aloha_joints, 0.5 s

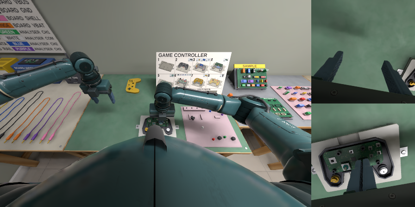R joints 59 21 -80 105 62 -95 81, 374 -31 51, 0 0 -100, -1 -100 0, 2. L joints 75 55 -81 105 81 -89 49, 447 256 129, 0 0 -100, -1 -100 0, 75. Torso joints 418. Base. Head 0 52. Camera 105 -1 536, 62 0 -78, -1 -100 0
[1.315, 0.964, -1.413, 1.841, 1.417, -1.556, 0.855, 0.68, 1.029, 0.371, -1.394, 1.838, 1.077, -1.665, 1.408, 0.02, 0.418, 0.000, 0.000, 0.000, -0.006, 0.900]

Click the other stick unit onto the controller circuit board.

[1.315, 0.963, -1.414, 1.839, 1.418, -1.556, 0.854, 0.68, 1.015, 0.370, -1.404, 1.822, 1.060, -1.647, 1.398, 0.00, 0.418, 0.000, 0.000, 0.000, -0.006, 0.900]
